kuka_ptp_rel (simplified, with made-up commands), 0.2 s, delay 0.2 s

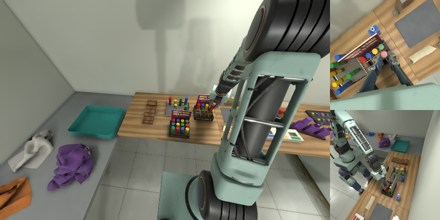R joints 3 26 -11 113 6 23 1, 544 -125 126, 29 -11 -95, -33 -95 0, 21. Torso joints 397. Base. Camera -3 144 680, 65 7 -76, 11 -99 0

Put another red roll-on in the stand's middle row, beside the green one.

PTP_REL {A1 0.39, A2 1.35, A3 0.48, A4 0.19, A5 0.34, A6 -1.55, A7 -0.25}
GRIP(14.8)
